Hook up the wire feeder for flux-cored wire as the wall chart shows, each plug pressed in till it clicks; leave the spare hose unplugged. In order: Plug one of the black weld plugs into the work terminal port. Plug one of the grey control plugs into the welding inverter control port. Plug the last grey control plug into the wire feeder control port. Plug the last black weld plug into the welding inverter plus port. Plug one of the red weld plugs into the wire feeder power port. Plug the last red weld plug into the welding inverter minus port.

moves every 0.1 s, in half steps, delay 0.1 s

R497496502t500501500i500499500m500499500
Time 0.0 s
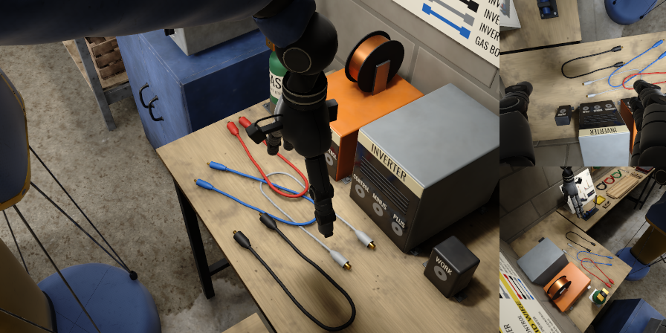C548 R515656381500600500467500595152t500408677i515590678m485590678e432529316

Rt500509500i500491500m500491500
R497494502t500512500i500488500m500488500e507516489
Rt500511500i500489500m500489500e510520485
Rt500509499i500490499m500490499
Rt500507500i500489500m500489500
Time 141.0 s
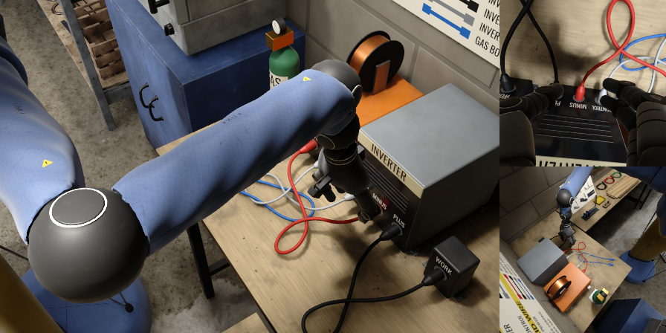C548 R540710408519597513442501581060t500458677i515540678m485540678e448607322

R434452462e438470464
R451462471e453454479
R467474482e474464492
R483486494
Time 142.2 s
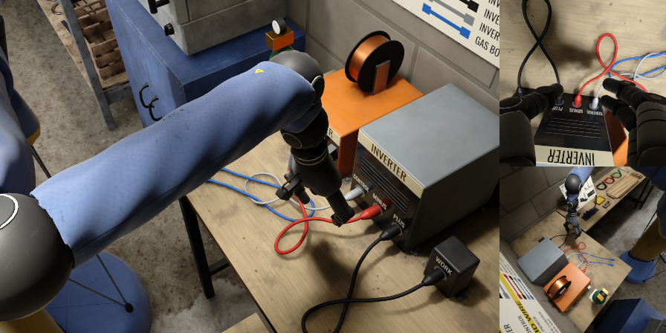C548 R528702402518598513442500581060t500458677i515540678m485540678e437599316

hold
hold
hold
hold
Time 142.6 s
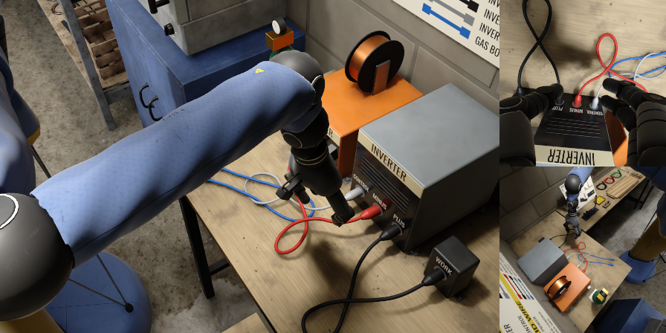C548 R528702402518598513442500581060t500458677i515540678m485540678e437599316

done
